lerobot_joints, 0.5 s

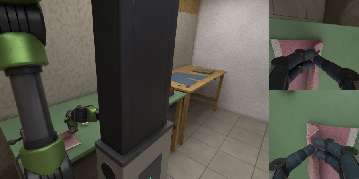R joints -43 -15 103 -60 -48 -110, 447 -38 81, 45 -2 -90, -90 2 -45, 0, tips 0 -7 142, 12 7 144, -12 6 144. L joints -11 -24 110 -26 -21 -152, 458 179 80, 44 0 -90, 90 -2 44, 0, tips 0 6 142, 12 -5 144, -12 -7 144. Torso joints 730. Base. Camera -395 333 665, 62 -70 -35, -75 -67 2
{"right_j1.pos": -42.6, "right_j2.pos": -15.4, "right_j3.pos": 103.2, "right_j4.pos": -59.7, "right_j5.pos": -47.7, "right_j6.pos": -110.2, "right_grip.pos": 0, "right_thumb_x.pos": 0.0, "right_thumb_y.pos": -6.7, "right_thumb_z.pos": 141.8, "right_index_x.pos": 11.5, "right_index_y.pos": 6.8, "right_index_z.pos": 143.8, "right_middle_x.pos": -11.5, "right_middle_y.pos": 6.1, "right_middle_z.pos": 143.6, "left_j1.pos": -10.7, "left_j2.pos": -24.3, "left_j3.pos": 109.6, "left_j4.pos": -25.7, "left_j5.pos": -21.2, "left_j6.pos": -152.4, "left_grip.pos": 0, "left_thumb_x.pos": 0.0, "left_thumb_y.pos": 6.0, "left_thumb_z.pos": 141.9, "left_index_x.pos": 11.5, "left_index_y.pos": -5.4, "left_index_z.pos": 143.7, "left_middle_x.pos": -11.5, "left_middle_y.pos": -6.9, "left_middle_z.pos": 143.9, "t1.pos": 729.8, "forward.pos": 0.0, "left.pos": 0.0, "turn_left.pos": 0.0}

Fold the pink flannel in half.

{"right_j1.pos": -51.2, "right_j2.pos": -18.7, "right_j3.pos": 97.0, "right_j4.pos": -77.6, "right_j5.pos": -50.7, "right_j6.pos": -88.7, "right_grip.pos": 0, "right_thumb_x.pos": 0.0, "right_thumb_y.pos": 15.1, "right_thumb_z.pos": 128.0, "right_index_x.pos": 11.5, "right_index_y.pos": -11.1, "right_index_z.pos": 135.1, "right_middle_x.pos": -11.5, "right_middle_y.pos": -10.6, "right_middle_z.pos": 135.0, "left_j1.pos": -13.4, "left_j2.pos": -29.6, "left_j3.pos": 103.6, "left_j4.pos": -84.0, "left_j5.pos": -12.2, "left_j6.pos": -93.0, "left_grip.pos": 0, "left_thumb_x.pos": 0.0, "left_thumb_y.pos": -16.2, "left_thumb_z.pos": 127.5, "left_index_x.pos": 11.5, "left_index_y.pos": 11.9, "left_index_z.pos": 134.4, "left_middle_x.pos": -11.5, "left_middle_y.pos": 11.8, "left_middle_z.pos": 134.4, "t1.pos": 729.8, "forward.pos": 0.0, "left.pos": 0.0, "turn_left.pos": 0.0}
